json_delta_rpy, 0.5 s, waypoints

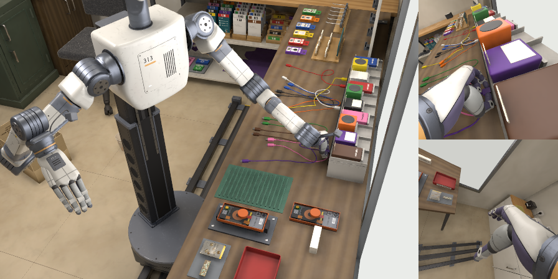R 358 -479 372, 0 0 -100, 100 0 0, 96, tips 15 -12 123, 21 106 124, 4 106 125, -13 107 122, -28 104 102. L 552 434 26, 27 21 -94, 54 -84 -4, 4, tips 15 -33 107, 18 -59 108, 6 -45 63, -10 -43 56, -22 -41 51. Base. Camera 1218 -696 1237, -58 47 -66, 67 74 -6

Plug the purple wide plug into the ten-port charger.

{"right": {"position": {"x": 1.3, "y": 1.1, "z": 0.1}, "rotation": {"roll": 0.0, "pitch": 0.1, "yaw": 0.0}}, "left": {"position": {"x": 8.3, "y": 3.2, "z": 2.0}, "rotation": {"roll": -0.1, "pitch": -0.2, "yaw": 0.0}, "grip": 0.01, "thumb": {"thumb_x": 5.1, "thumb_y": -20.1, "thumb_z": -11.8}, "index": {"index_x": 5.1, "index_y": 20.8, "index_z": -14.5}, "middle": {"middle_x": 0.0, "middle_y": 0.0, "middle_z": -0.1}, "ring": {"ring_x": -0.5, "ring_y": -0.2, "ring_z": -0.2}, "little": {"little_x": 0.6, "little_y": 0.0, "little_z": 0.2}}, "base": {"forward": -0.2, "left": 0.5, "turn_left": 0.0}}
